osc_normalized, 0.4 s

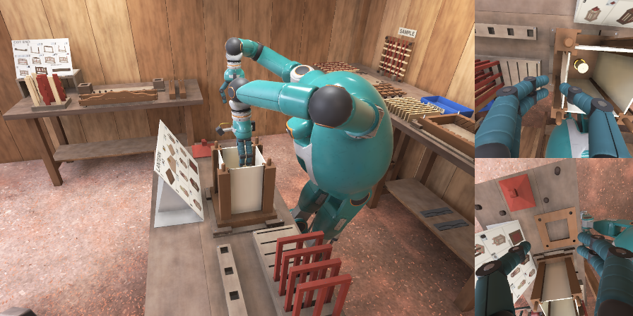R 357 -281 291, 0 1 -100, -99 15 0, 73, tips 0 -46 146, 12 45 146, -12 45 146. L 419 177 255, -3 7 -100, 1 -100 -7, 16, tips 0 17 145, 12 -16 146, -12 -16 146. Base. Camera 599 964 766, -17 -83 -53, -98 20 -1

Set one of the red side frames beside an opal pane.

[0.000, 0.000, 0.000, 0.000, 0.000, 0.000, -0.17, 0.000, 0.000, 0.000, 0.000, 0.000, 0.000, 0.000, 0.000, 0.000, -0.137, 0.553, 0.038, -0.026, -0.011, 0.001, 0.48, 0.000, 0.000, 0.000, 0.000, -0.001, 0.007, 0.000, 0.000, 0.000, 0.000, 0.000, 0.000]
